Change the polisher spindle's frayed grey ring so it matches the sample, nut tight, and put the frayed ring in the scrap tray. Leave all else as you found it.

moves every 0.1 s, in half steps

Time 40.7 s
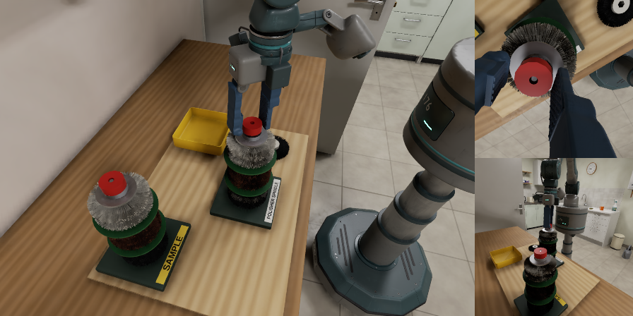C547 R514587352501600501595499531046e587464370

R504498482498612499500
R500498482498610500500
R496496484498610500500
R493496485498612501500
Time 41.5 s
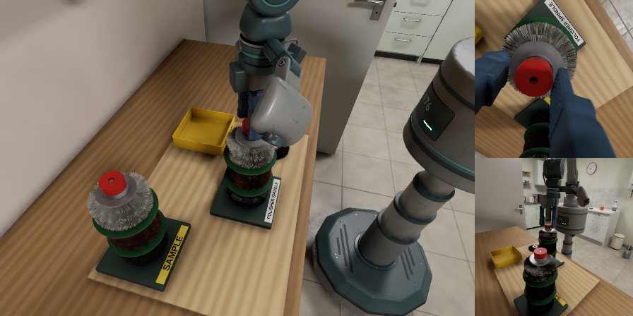C547 R511587345501600500529500404046e585468367

R483496503500610502500
R484498506498612502500
R484498512498612500500
R485496516500612500500
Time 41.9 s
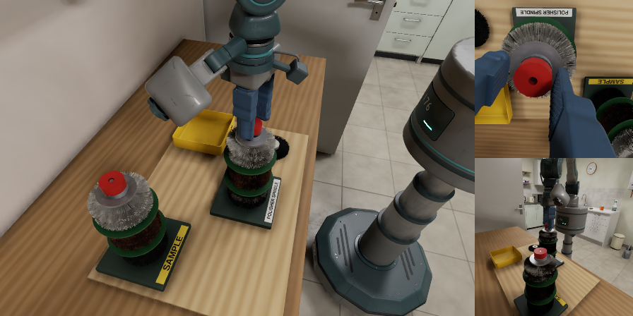C547 R506587345500600499448499415046e583470368

R489496519501612502500
R495498519502610501500
R498496521500610500500
R502496521500610500500
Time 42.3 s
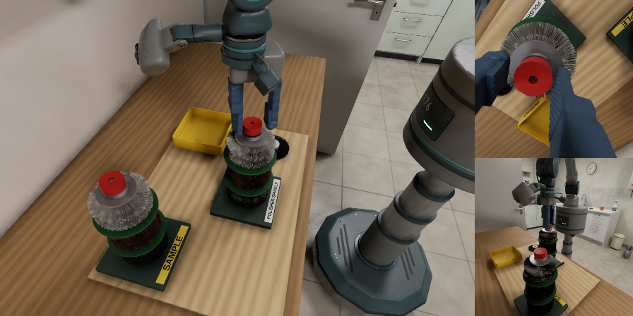C547 R504587349500600500402500482046e582471370

R506498523500608502500
R510498517502596502500
R512496511502576499500
R510496506500546500500
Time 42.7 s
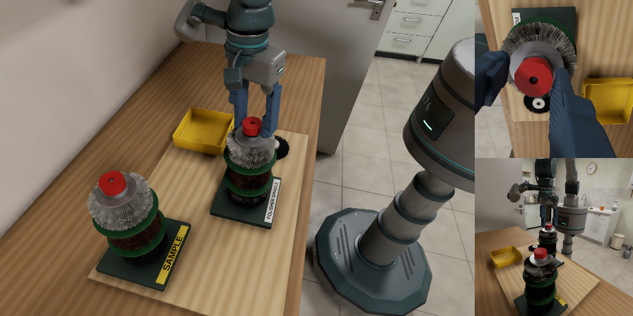C547 R505587353499600501420499560046e583469371

R507498502500518500500
hold
hold
R503496503500498500460
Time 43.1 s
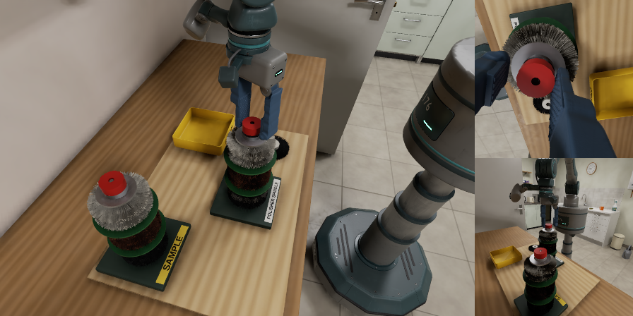C547 R506587353499600501425499566046e583469371

R503496503500500500460
R503496503500500500460
hold
hold
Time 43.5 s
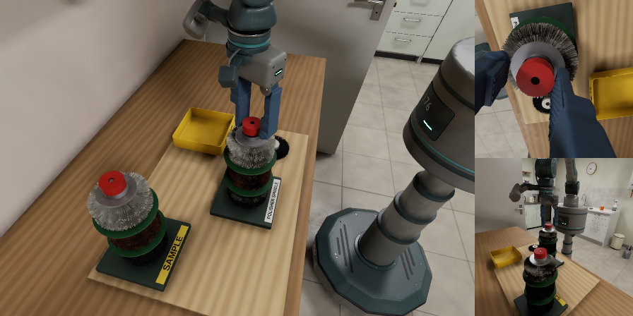C547 R505587353499600501425499566046e583469371

hold
R503498503500500500460
R501498504500500500465
hold
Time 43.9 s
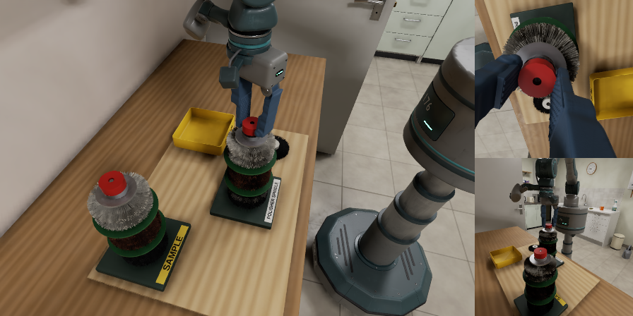C547 R506587353500600501425499566034e583469371

R500496500500472500500
R496496493500426500500
R496496488500396500500
R498496487500388500500
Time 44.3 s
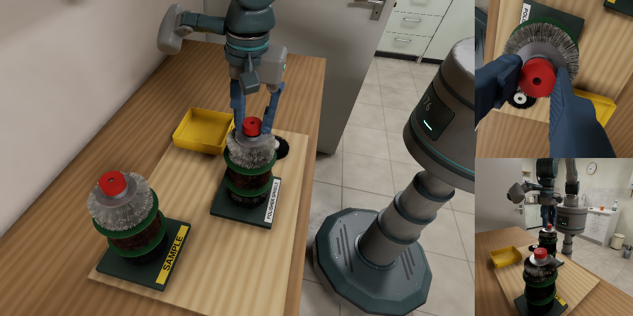C547 R505587351499600501403499525034e583469370

R503496487500388500500
R505496488500388500500
R508496487500388500500
R513496490500388500500
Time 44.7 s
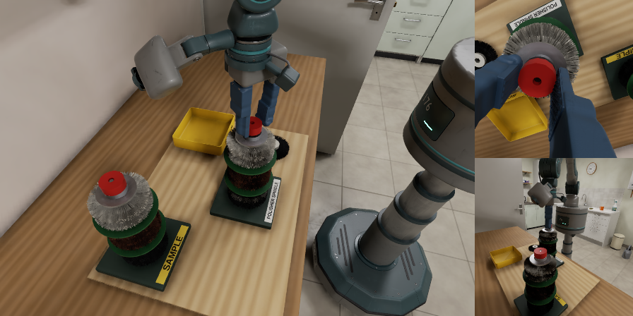C547 R506587347499600500424500436034e583470369

R514496493500388500500
R517496495500388500500
R518496498500388500500
R520496501500388500500
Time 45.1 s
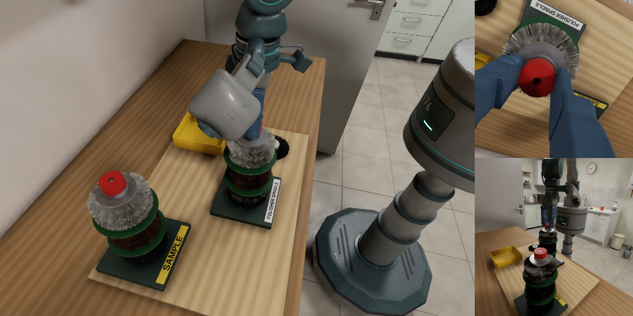C547 R509587346500600500487500401034e585468368

R519496506500388500500
R519496510500388500500
R517496512500388500500
R515496515500388500500
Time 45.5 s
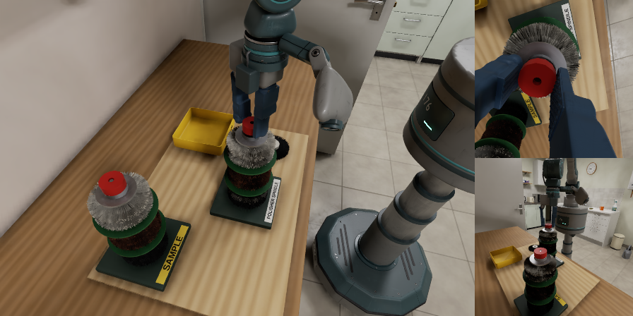C547 R512587347500600500574499432034e586466368

R512496516500390500500
R509496518500390500500
R505496520500388500500
R502496520500388500500
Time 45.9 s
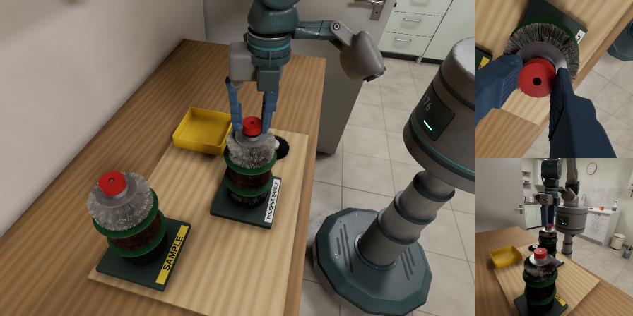C547 R513587350501600500599499510034e587465370

R498496520502388500500
R496496520502390500500
R493496516502390501500
R489496515502388501500
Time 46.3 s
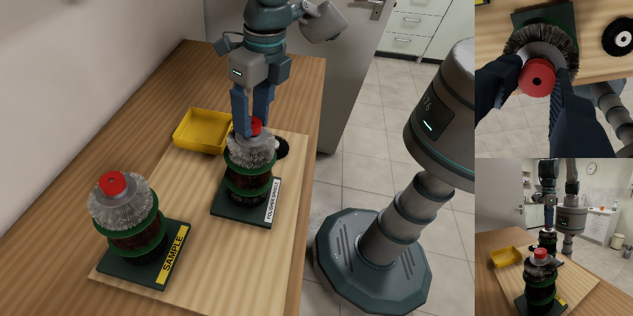C547 R512587353501600500567499575034e586465371

R488496511501388501500
R486496508501390502500
R489496506501418502500
R496496504500464502500
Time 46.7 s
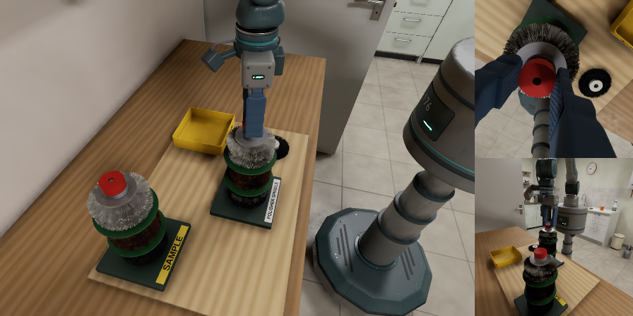C547 R509587354501600501494499600034e585467372

hold
hold
R502496504500500502512
hold
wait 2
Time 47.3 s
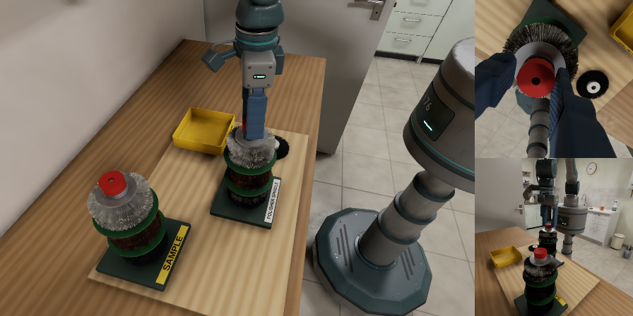C547 R509586355500600501493499600046e585467372

hold
hold
R504498500500506500500
R508498504500528500500
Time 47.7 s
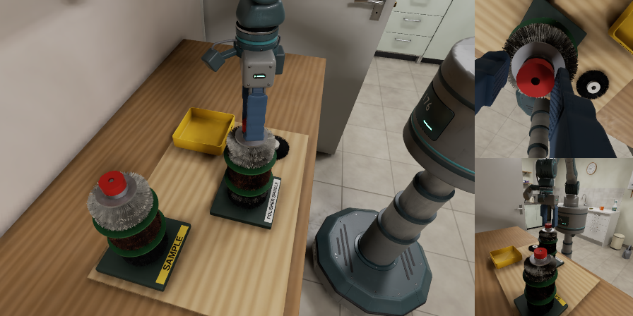C547 R509586355500600501495499600046e585466372

R514496507500556500500
R518496504500582500500
R520496497500600500500
R518498492500608500500
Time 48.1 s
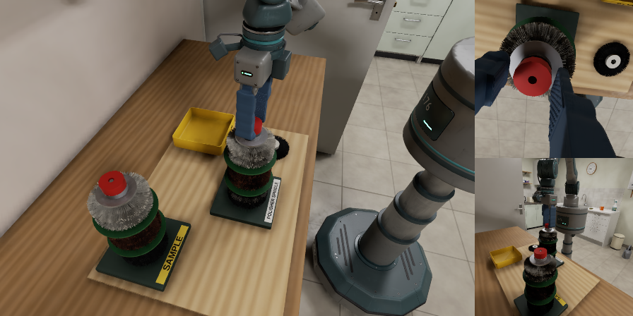C547 R511586355500600501541499591046e586465372

R516498488499610498500
R514498485499612499500
R510496483498612499500
R505496483500612500500
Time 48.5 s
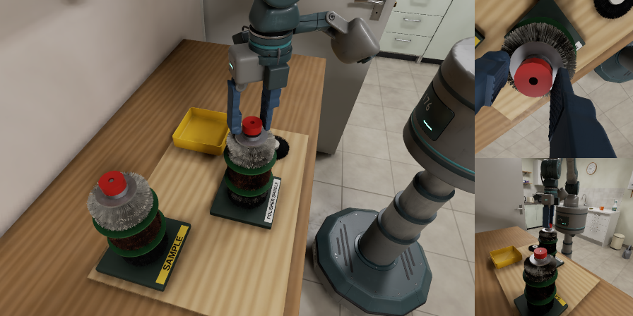C547 R514586351501600501598499521046e587464370

R502496482500612500500
R498498482498610500500
R494498483498610500500
R490498487498612501500
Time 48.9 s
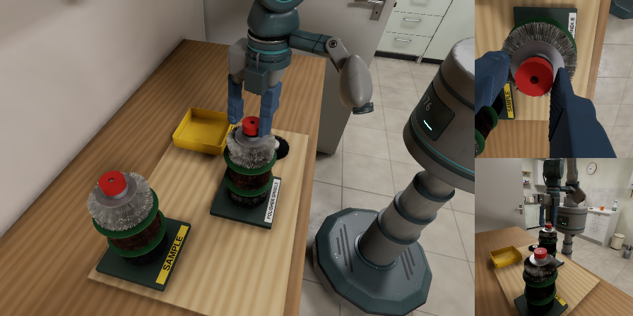C547 R513586347501600500586499450046e587465368

R487498490498612501500
R485496492499612502500
R484496496500612500500
R483496501499610502500
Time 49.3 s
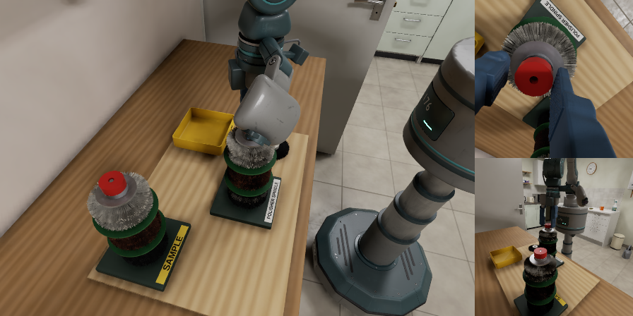C547 R510586345501600500519499402046e585468367

R483498507500610502500
R483498510500612502500
R486498513498612501500
R489496516498612501500
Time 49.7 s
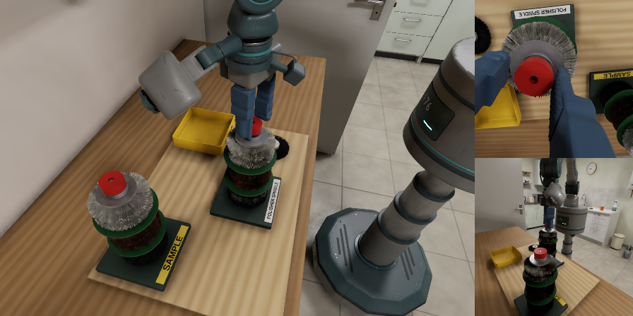C547 R505587346500600499431500427046e583470368

R491496520500612500500
R495496521502610501500
R500498522502610501500
R504498521500610500500
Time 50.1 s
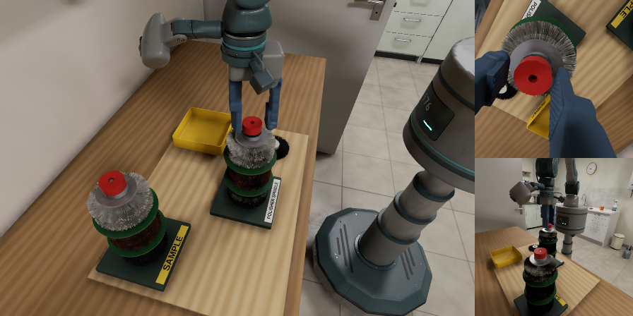C547 R504586350500600500400500503046e582470370

R507498520500604500500
R512496514500584502500
R512496508501562502500
R509496503502532499500
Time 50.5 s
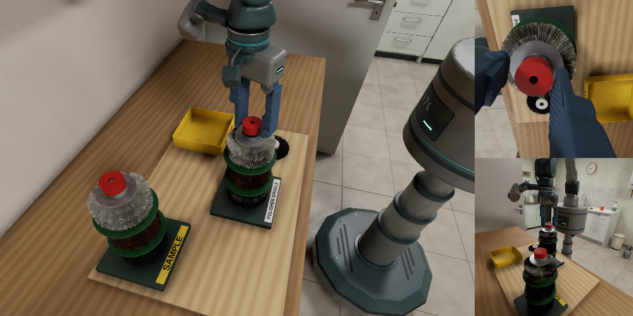C547 R505586353499600500422499563046e584468371

hold
R501498501500500500500
hold
hold
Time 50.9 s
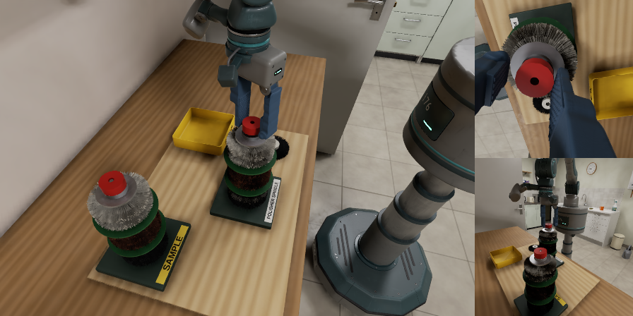C547 R505587353499600501425499566046e583468371

R504496502500500500460
R504498502500500500460
R501498501500500500460
R501496501500500500462
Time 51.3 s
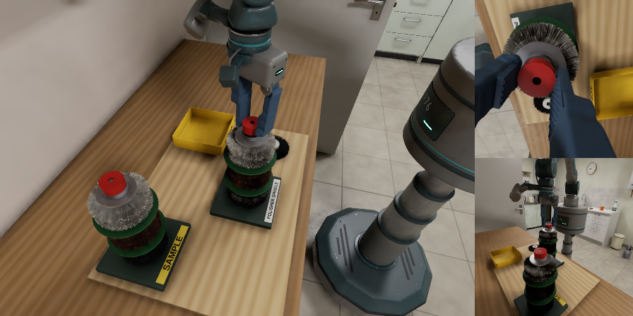C547 R506587353500600501425499566034e583469371

hold
hold
R500496503500490500500
R497496497500450500500
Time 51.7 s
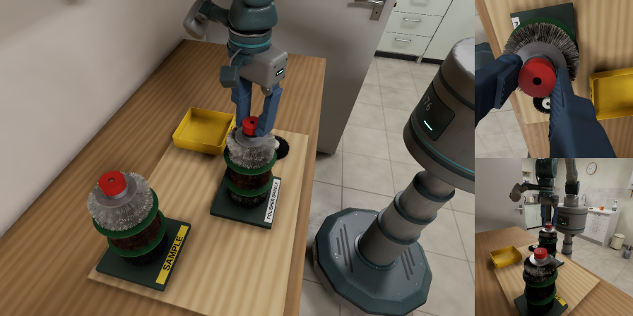C547 R506587353499600501424499566034e583469371

R497494490500412500500
R499494487500394500500
R501494487498392501500
R504494487498392500500
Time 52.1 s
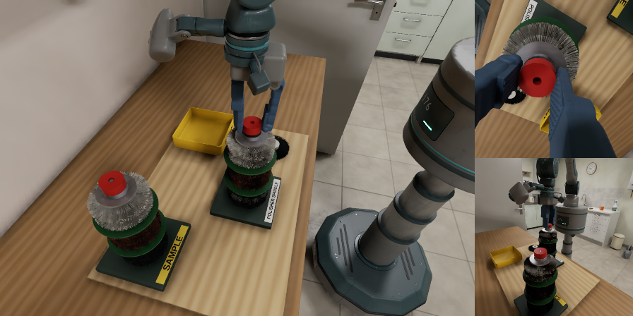C547 R505587350499600500400499496034e583469370

R508494486500392500500
R511494488500392500500
R514492489500392500500
R516492492500392500500
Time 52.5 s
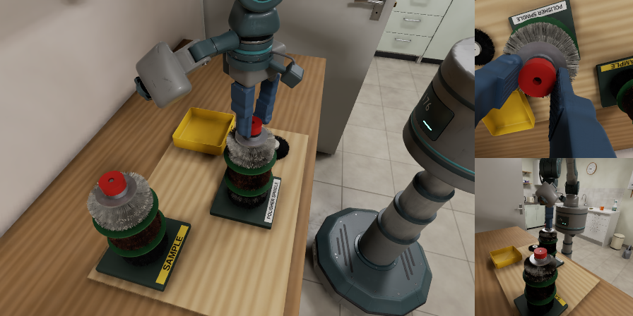C547 R506586347499600500435499424034e584469368

R519492494500392500500
R520492498500394500500
R519492500500394500500
R521492504500392500500
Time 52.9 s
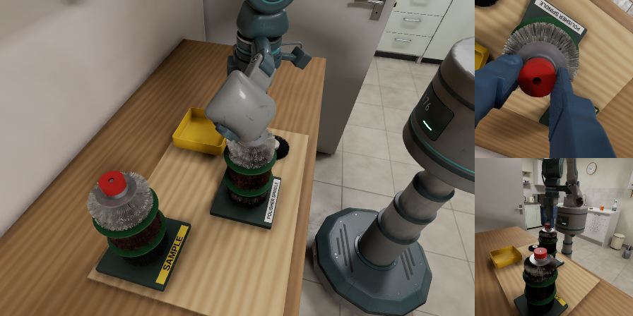C547 R509586346500600499510499400034e586467368

R519492508500392500500
R518490510500392500500
R517490514500394500500
R514490515500394500500
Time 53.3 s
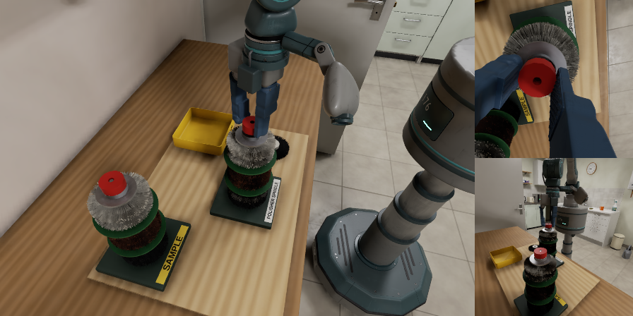C547 R512586347500600499579499439034e587465369

R511490517500392500500
R507490519502392499500
R505490519502392500500
R501488520502392502500
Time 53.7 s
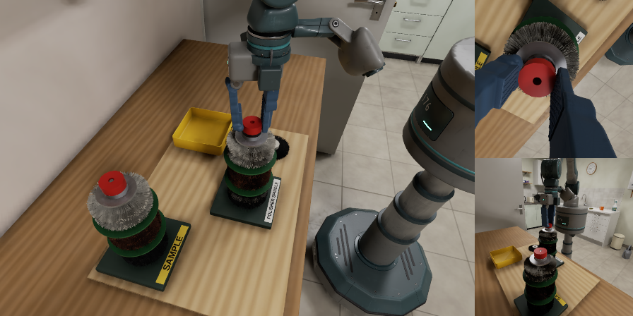C547 R513586351501600500599499516034e587464370

R499488518502392502500
R495488518502394501500
R493488515502394501500
R490488513500392503500
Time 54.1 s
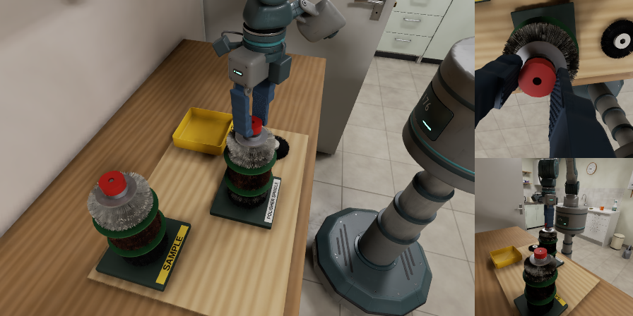C547 R512586354501600501556499583034e587465371

R490488510499402503500
R493494505501442502500
hold
hold
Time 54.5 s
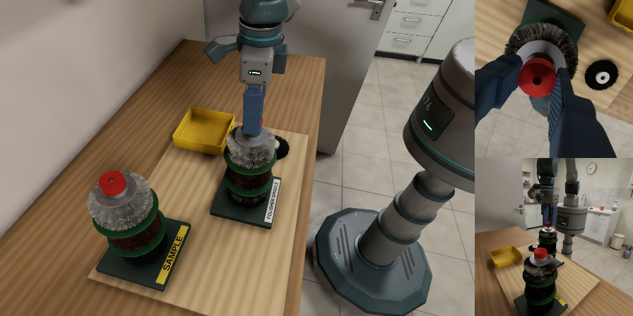C547 R510585354500600501513499599034e586465372

hold
R502482500
R499470492
R492470475500504500500
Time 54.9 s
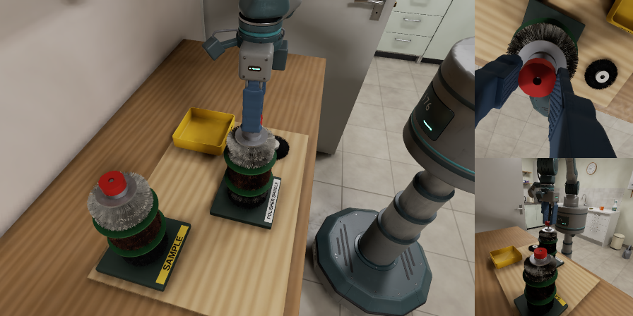C547 R509582354500600501513499599034e587464372

R486484458500510498500
R479504442500520500500
R478522435498530500500
R480534441498534500500
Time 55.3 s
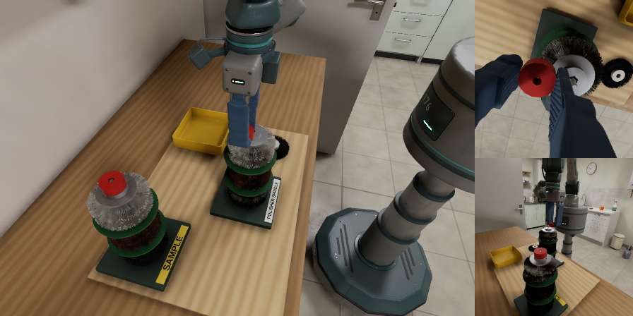C547 R505583342501600501528498596034e584470365

R485540448498534501500
R488544457498534501500
R490546463498534501500
R492548468498534501500
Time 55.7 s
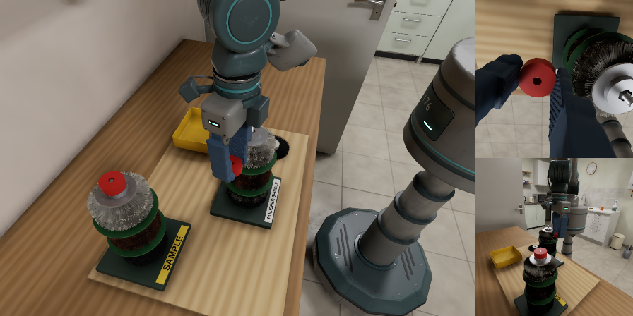C547 R501593332501600501552499586034e579480359

R494550471500534500500
R494552475501534502500
R495552478498534501500
R496552479499534501500
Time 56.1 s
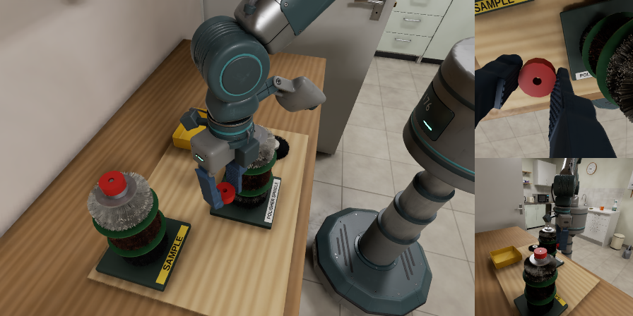C547 R499605325501600501572498569034e575490355

R495554479499534501500
R495558478499534502500
R497562480499534502500
R497568482500534500500
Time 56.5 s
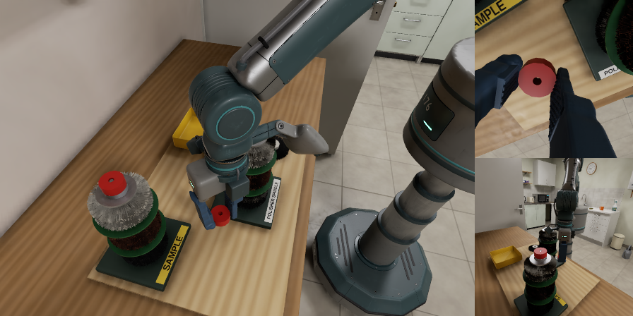C547 R498618320501600501588499548034e572502351

R496572482500534500500
R496570485499528502500
R498562489497518501500
R499556491497508501500
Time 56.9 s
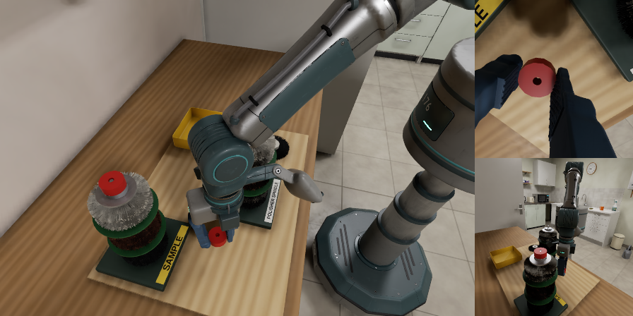C547 R497634317502600501596498529034e569517349

R500554494
R501542498
R502528501
R503512503
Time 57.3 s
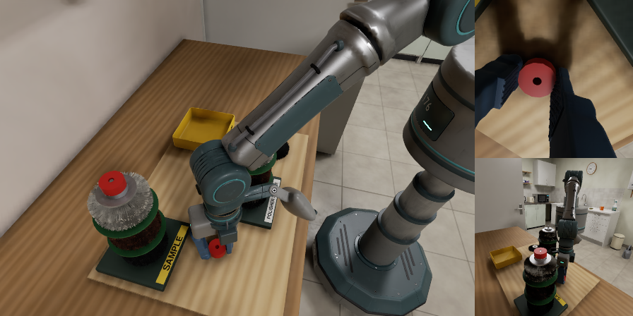C547 R496644316501600500596499528034e568526348

hold
hold
R503496503500500500512
hold
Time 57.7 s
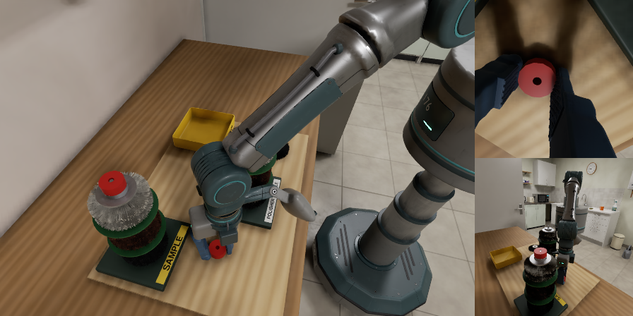C547 R496645316501600500596499528035e568527348

hold
R502496501
R504484501
R508462502
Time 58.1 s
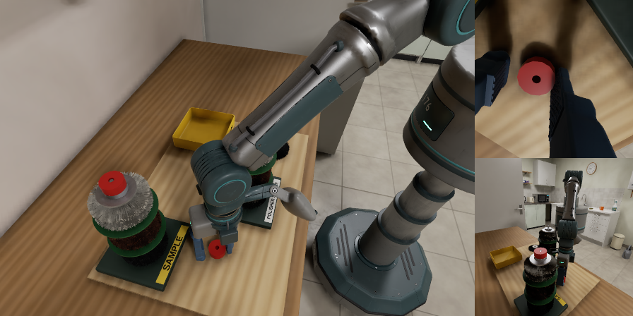C547 R496643316501600500596499528046e569526348

R511444505502498501500
R513438506506496502500
R514436508512490503500
R515430513519480506500
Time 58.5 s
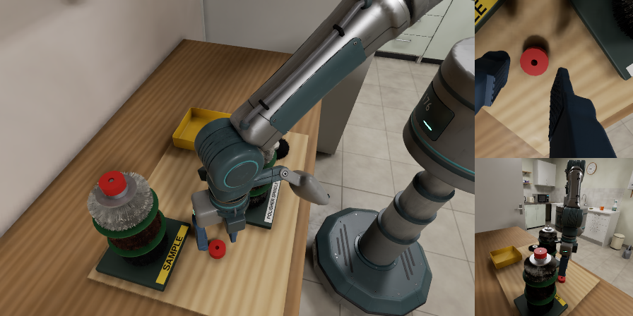C547 R498632317499600504595499531046e571513347

R518430516525474508500
R518432515526474510500
R517438516526474511500
R515442519524474514500
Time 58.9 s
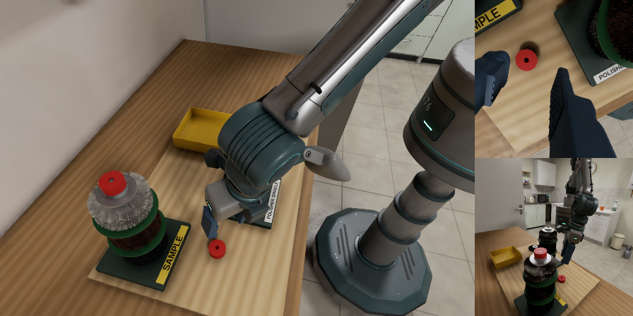C547 R502616320487597523586499551046e577499343

R514446520523474515500
R514446519524474515500
R516448519523474516500
R515450520520474516500
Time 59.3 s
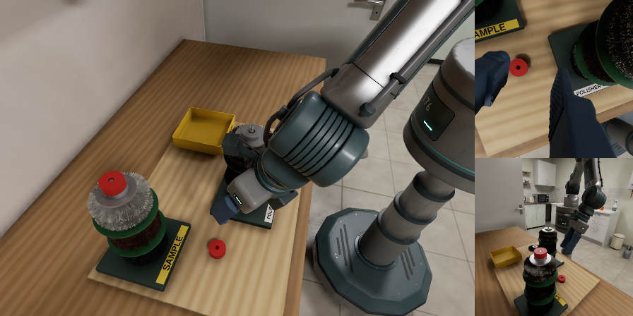C547 R504605324470589534574499567046e584487341

R517452523520476517500
R516452524520476519500
R516452526519474520500
R518454527518474521500
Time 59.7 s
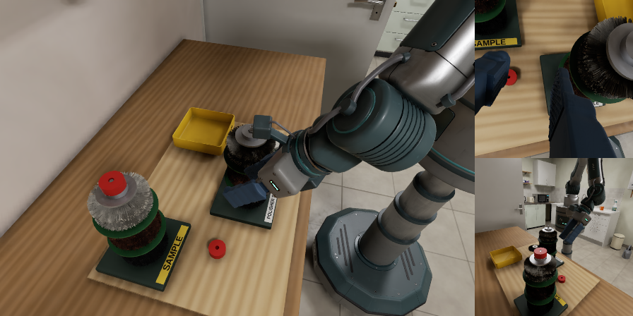C547 R507596329451578538560498580046e592476341

R518456529517474522500
R517456532516474523500
R517456539515474524500
R517458543514474524500
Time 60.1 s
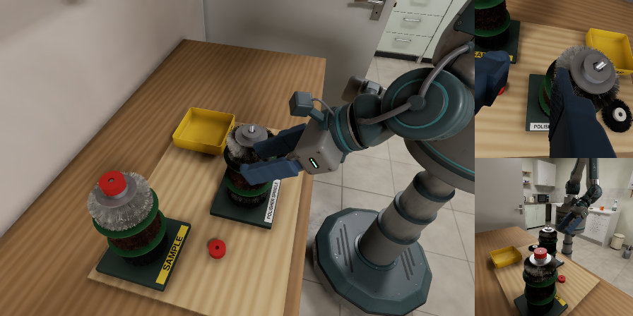C547 R511587336431564534542498590046e598467344

R516462550512476525500
R514464557511476526500
R510470560509478522500
R505480559505484515500
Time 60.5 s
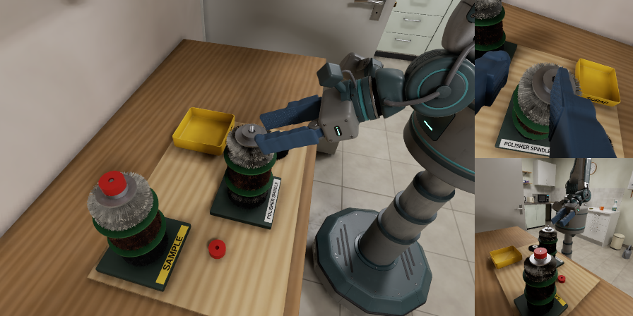C547 R513580348416549524526498596046e599461350

R494496554502492508500
R486510541501498504500
R486512526
R493504512
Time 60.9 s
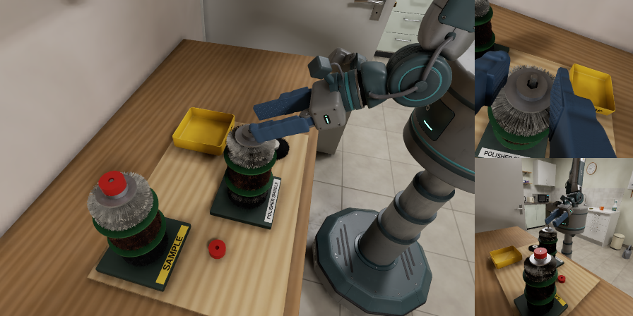C547 R510582355415547522524498597046e595462355

hold
R505496503
hold
R499504502
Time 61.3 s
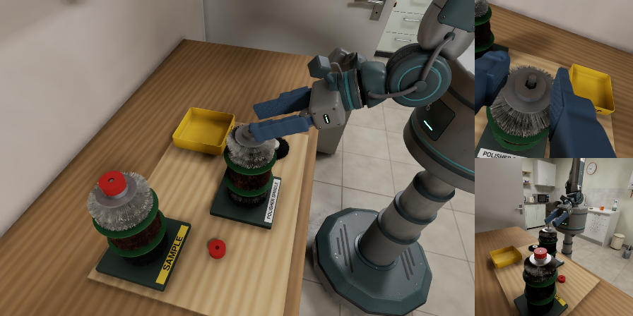C547 R511582355415547523524498597046e595462355

R490512502
R486518501
R485520499
R490514500
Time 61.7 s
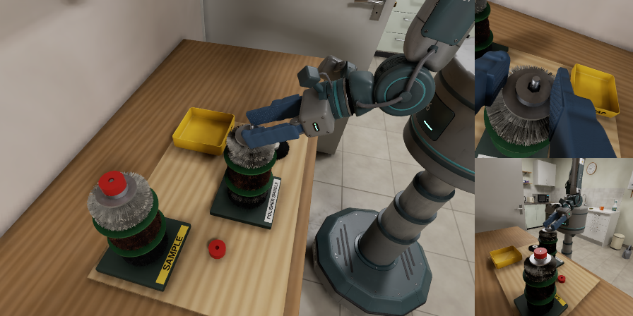C547 R507586355415547523525498597046e592466354

hold
hold
R502498501
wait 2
R502498501500500500482
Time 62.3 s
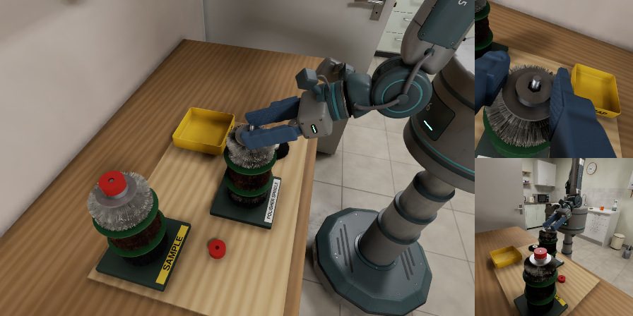C547 R507587355415547523525497597046e591467354

hold
hold
hold
hold
hold
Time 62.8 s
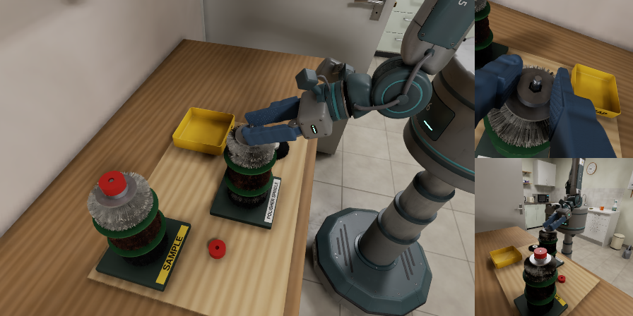C547 R507587355415547523525497597033e591467354

R503494503500500500492
R502476501
R502454500
R501444496
